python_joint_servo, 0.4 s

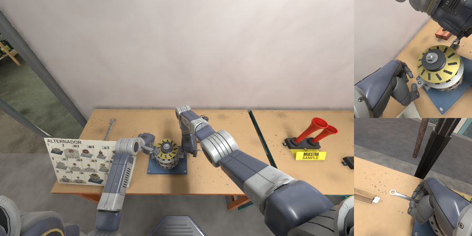R joints -20 61 -15 2 14 -100 -146, 476 -105 119, 5 -35 -94, -99 10 -9, 1, tips 17 35 106, 18 56 109, 6 45 62, -10 43 56, -22 42 50. L joints 3 3 -8 94 8 -61 -12, 476 144 149, 0 0 -100, -96 27 0, 8, tips 18 -31 106, 18 -64 108, 6 -44 74, -10 -41 66, -22 -39 60. Torso joints 831. Base. Head 0 50. Camera 112 1 838, 64 0 -77, 0 -100 0
right.servo_j([-0.341, 1.063, -0.268, 0.035, 0.248, -1.738, -2.554])
right.gripper.move(0.001)
right.move_thumb(0.017, 0.035, 0.106)
right.move_index(0.018, 0.056, 0.109)
right.move_middle(0.006, 0.045, 0.062)
right.move_ring(-0.010, 0.043, 0.056)
right.move_little(-0.022, 0.042, 0.050)
left.servo_j([0.057, 0.046, -0.140, 1.649, 0.135, -1.059, -0.213])
left.gripper.move(0.008)
left.move_thumb(0.018, -0.031, 0.106)
left.move_index(0.018, -0.064, 0.108)
left.move_middle(0.006, -0.044, 0.074)
left.move_ring(-0.010, -0.041, 0.066)
left.move_little(-0.022, -0.039, 0.060)
torso.move(0.831)
base.move(0.000, 0.000, 0.000)
head.move(0.001, 0.872)

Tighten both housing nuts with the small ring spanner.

right.servo_j([-0.342, 1.058, -0.267, 0.043, 0.249, -1.741, -2.550])
right.gripper.move(0.000)
right.move_thumb(0.018, 0.040, 0.104)
right.move_index(0.019, 0.050, 0.106)
right.move_ring(-0.010, 0.044, 0.056)
left.move_index(0.018, -0.063, 0.108)
left.move_ring(-0.010, -0.041, 0.065)
left.move_little(-0.021, -0.039, 0.060)
